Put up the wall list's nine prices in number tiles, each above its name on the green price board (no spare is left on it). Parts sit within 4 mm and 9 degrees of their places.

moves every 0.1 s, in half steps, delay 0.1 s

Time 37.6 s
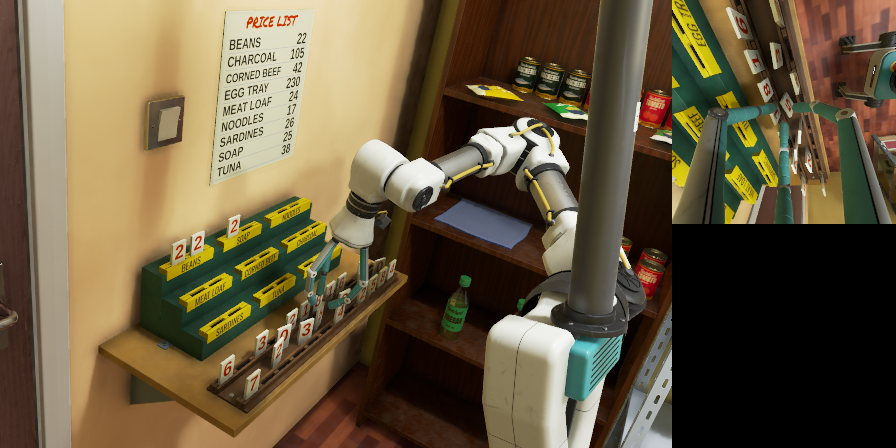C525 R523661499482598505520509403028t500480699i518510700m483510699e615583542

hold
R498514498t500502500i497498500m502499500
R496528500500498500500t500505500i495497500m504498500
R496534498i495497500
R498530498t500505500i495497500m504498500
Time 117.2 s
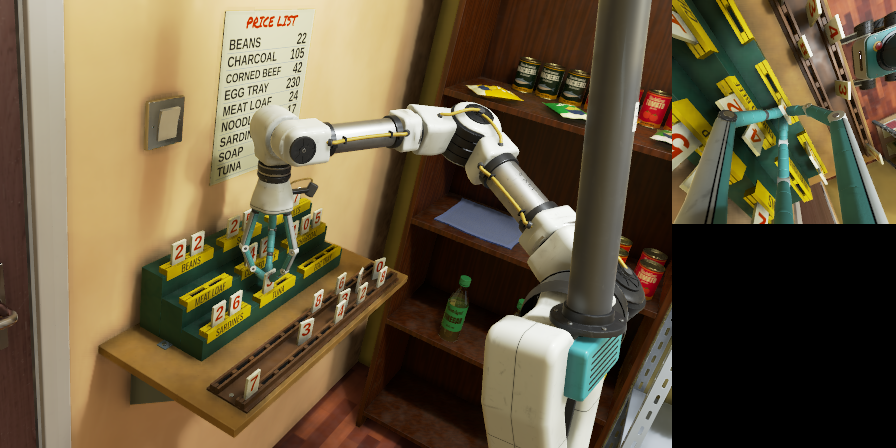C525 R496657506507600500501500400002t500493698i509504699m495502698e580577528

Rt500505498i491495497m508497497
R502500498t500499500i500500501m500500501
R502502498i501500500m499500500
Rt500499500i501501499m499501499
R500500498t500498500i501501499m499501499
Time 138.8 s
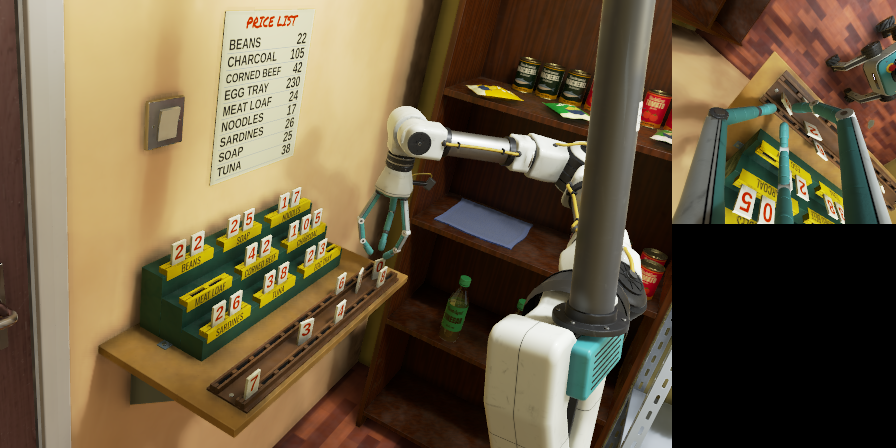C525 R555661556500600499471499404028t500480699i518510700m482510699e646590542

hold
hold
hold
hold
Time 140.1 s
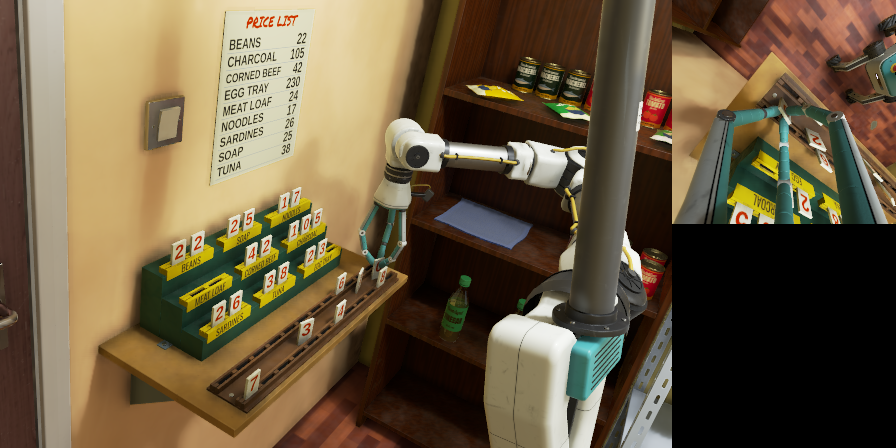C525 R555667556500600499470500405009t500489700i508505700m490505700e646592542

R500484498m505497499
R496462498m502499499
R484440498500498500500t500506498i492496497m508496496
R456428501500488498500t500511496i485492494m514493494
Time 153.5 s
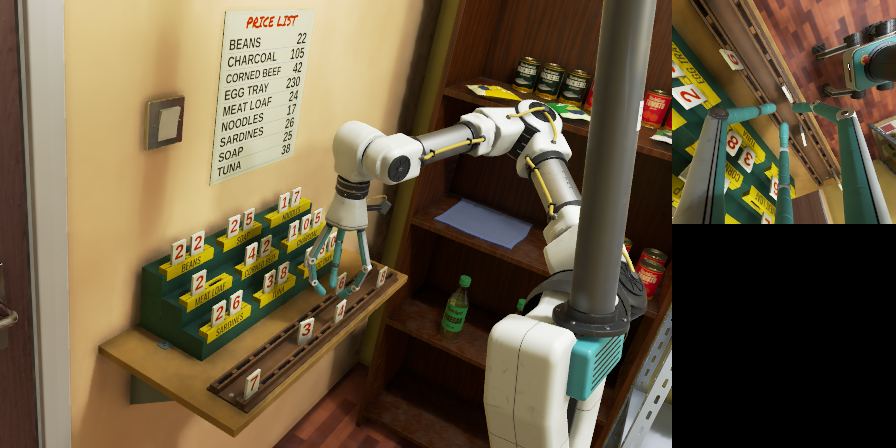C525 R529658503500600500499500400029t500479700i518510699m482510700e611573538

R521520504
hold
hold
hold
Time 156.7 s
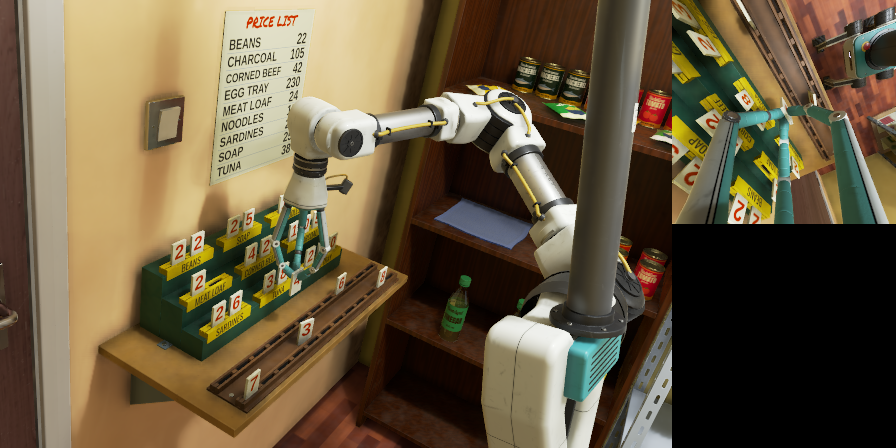C525 R506648498503600499499499400001t500496699i509506699m495503699e593570531

R361458464498500500500e373502426
R363460465498500498500e374508418
R376466468e384514419
R394474470e403518425
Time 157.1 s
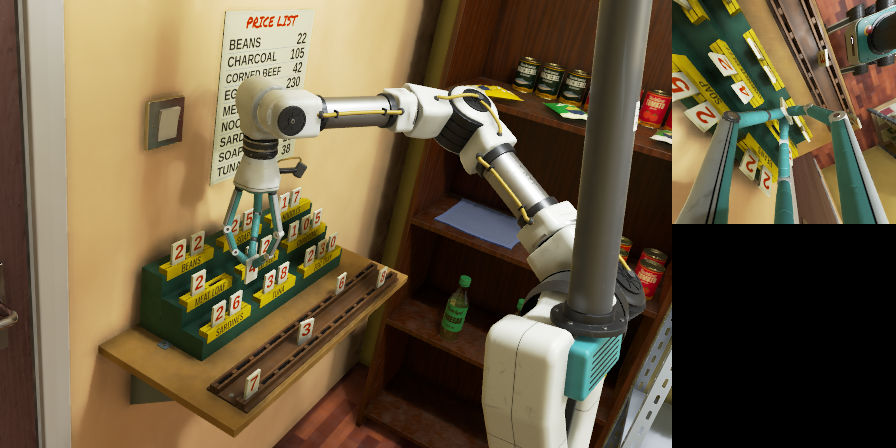C525 R482641492504600497499497400001t500496699i509506699m495503699e569569516

R425492478e432520448
R454506485e456518467
hold
R492506497
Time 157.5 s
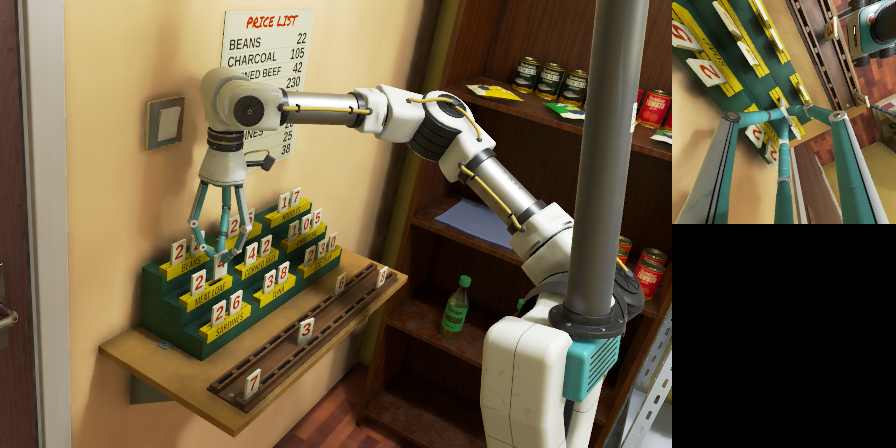C525 R473641490505600497499497400001t500496699i509506699m495503699e561571509

hold
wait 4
R502498496
hold
hold
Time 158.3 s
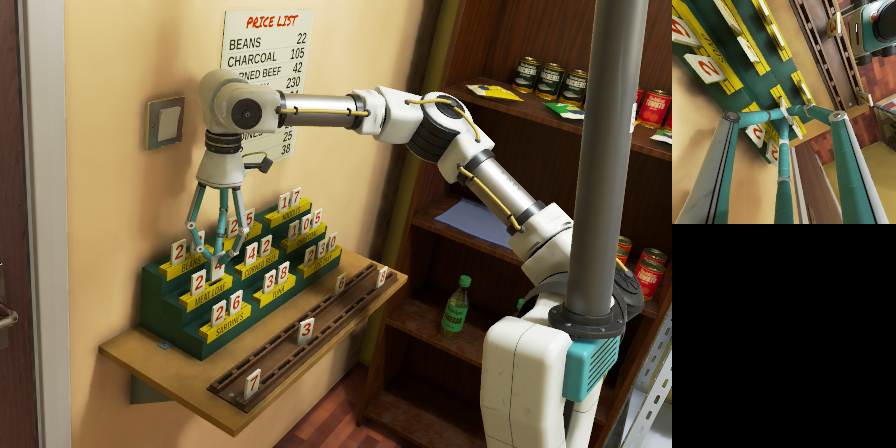C525 R472642490504600498499498400001t500496699i509506699m495503699e560572509

hold
R502500500496494504500
R502500502495492507500
R502504504495492507500
R500506502
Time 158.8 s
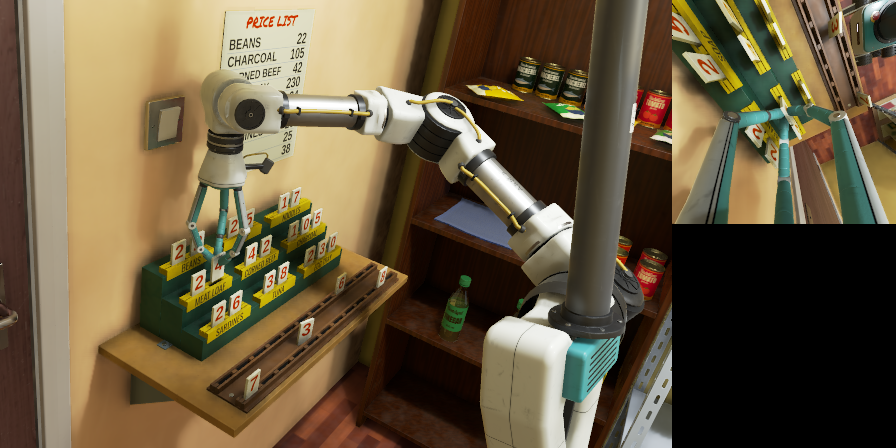C525 R472642490502600496502496400001t500496699i509506699m495503699e561572510

R500512498498496502500
R500514496
R500518498
R500516498
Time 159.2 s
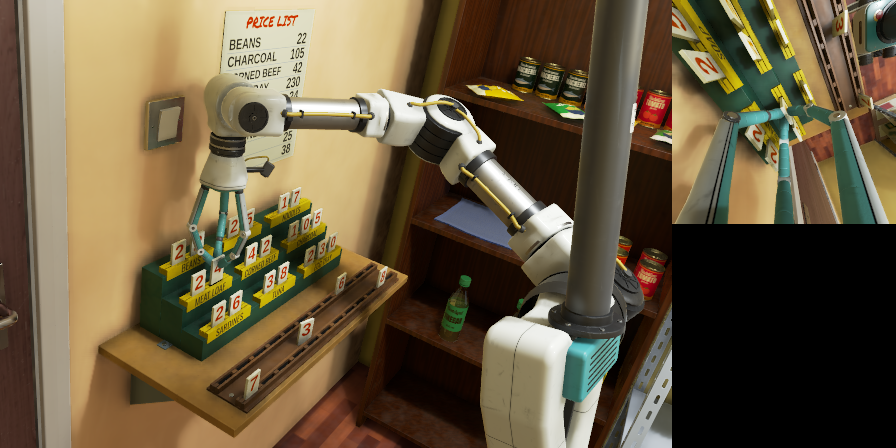C525 R472644490501600495504495400001t500496699i509506699m495503699e562573512

R500512498
hold
hold
hold
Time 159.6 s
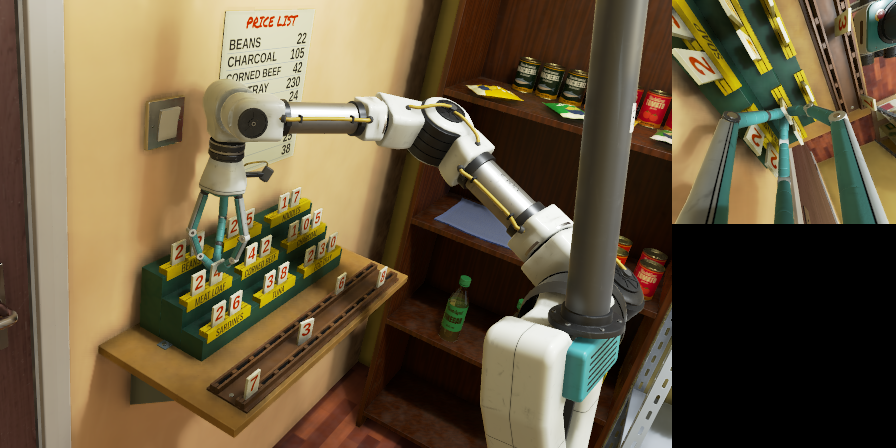C525 R472646490501600495504495400001t500496699i509506699m495503699e562574513

R502500496t500509497i487491494m512493494
Rt500503499i496497498m504498498
R502502498t500499500i501500500m499500500
Rt500499500i501501500m499501500
Rt500498500i501501500m499501500
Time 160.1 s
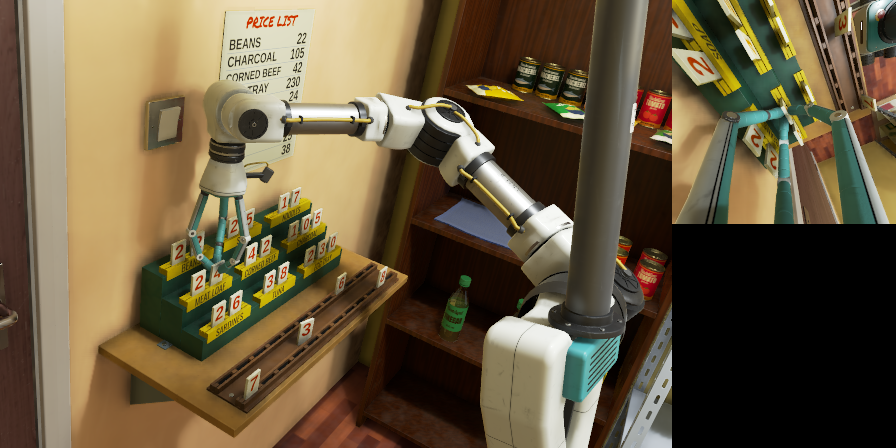C525 R472646490501600495504495400004t500494699i511507699m494503699e562575513

R500496498t500498500i501501500m498501500
R500484496t500494500i504502500m494504500
R502470496t500488500i509505500m489506500
R509446495500502500500t500484500i513507500m486508500e507476493
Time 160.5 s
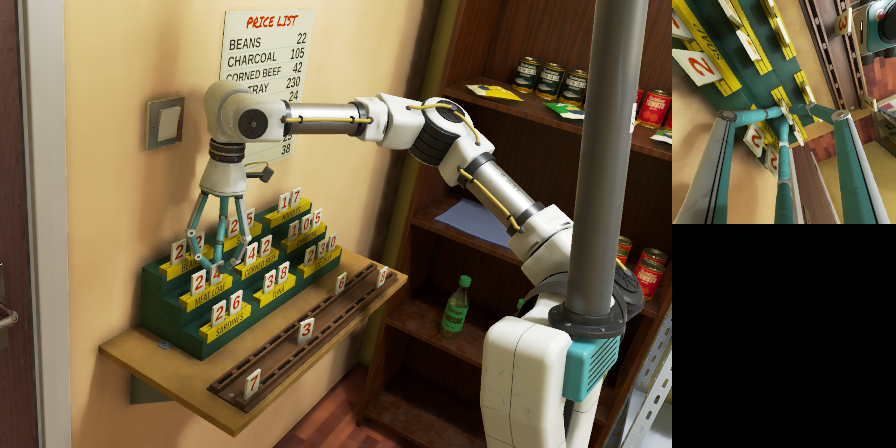C525 R472645490501600495504495400018t500486699i516510699m487507699e562574513

R526426495500506502500t500488500i509505500e524462499
R560418495505516507500i503501500e567444522
R600424492508528515500i499499500e610434548
R634444491510538519500e644434562
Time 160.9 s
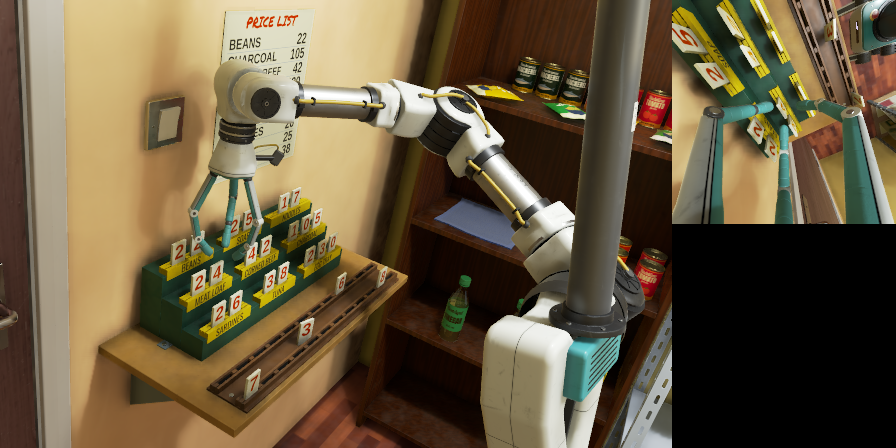C525 R476636490499600496500496400040t500474699i524514700m478513699e566569513

R654462488510544521500e662440562
R661474485511546523500e669448553
R661480483511546523500e664456539
R647486485510542519500e648466527
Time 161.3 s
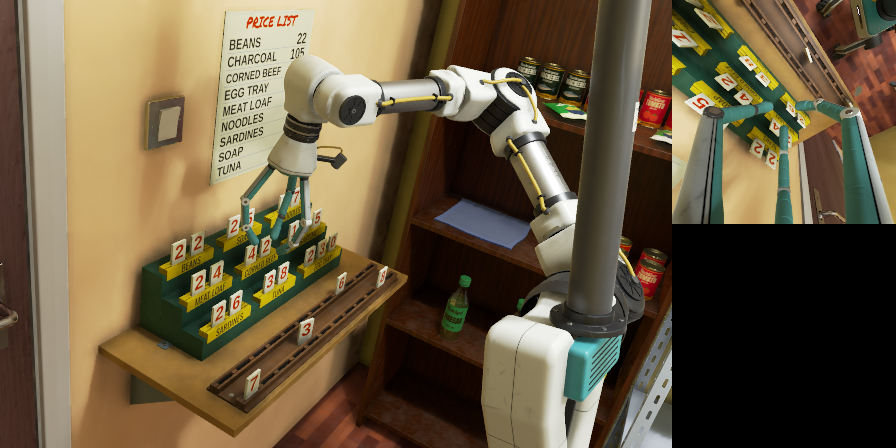C525 R498629490486599503478500402039t500474699i523513699m477513699e589559522

R629490485508536517500
R593496487507526511500
R561502491505518507500
R531504492
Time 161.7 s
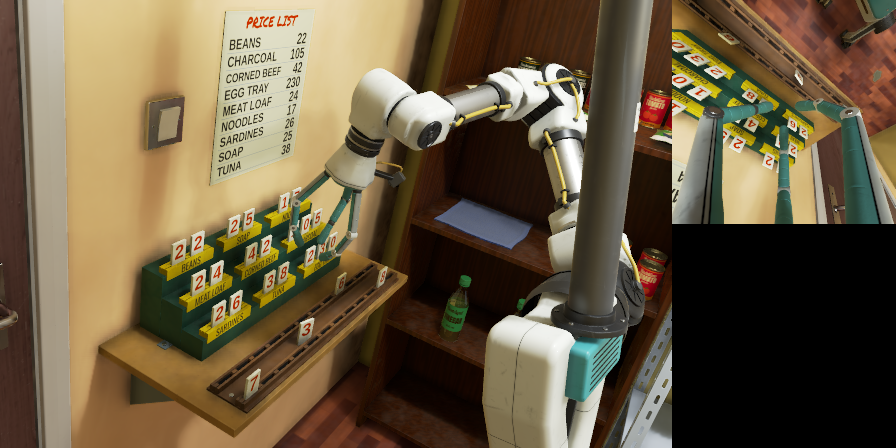C525 R516628489478597511460502408039t500474699i523513699m477513699e610554526

hold
hold
R502498498
hold
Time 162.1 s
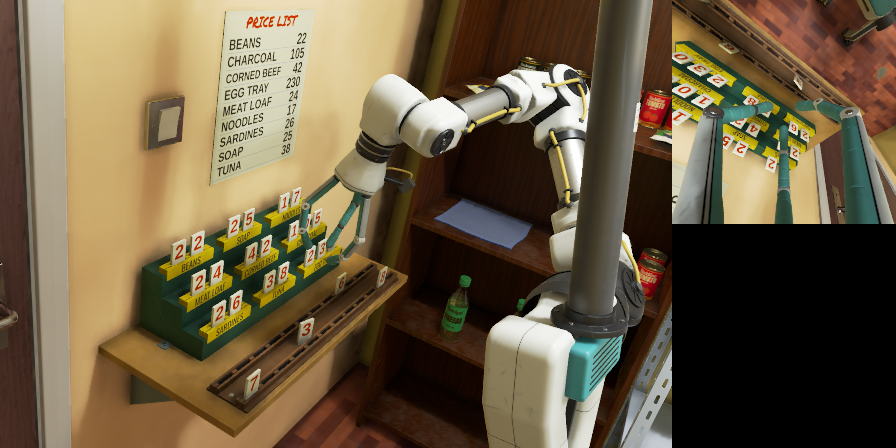C525 R519629489478597513457502410039t500474699i523513699m477513699e613554526

hold
hold
hold
hold
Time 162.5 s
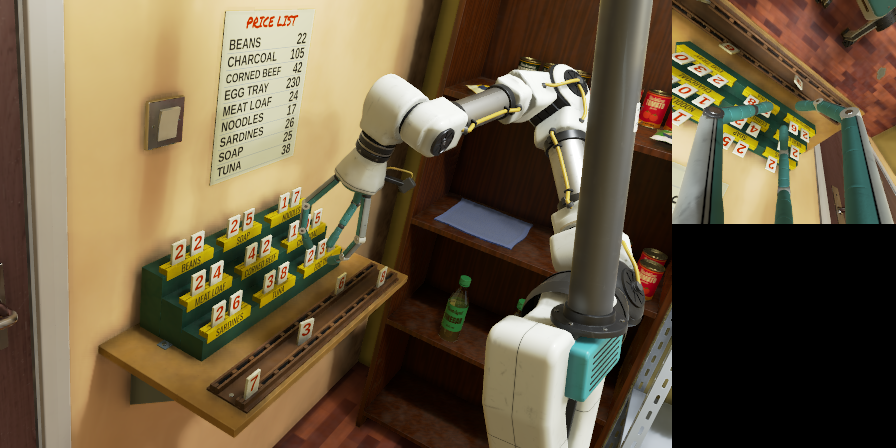C525 R519629489478597513457502410039t500474699i523513699m477513699e613554526

hold
hold
hold
hold
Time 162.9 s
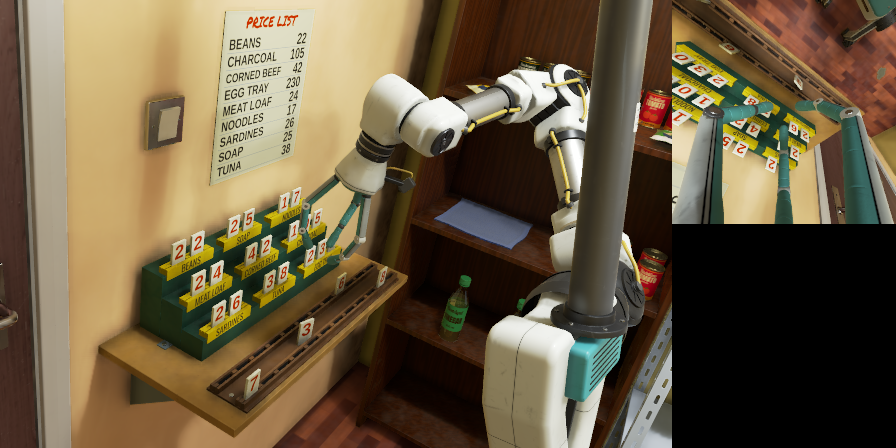C525 R519629489478597513457502410039t500474699i523513699m477513699e613554526

done
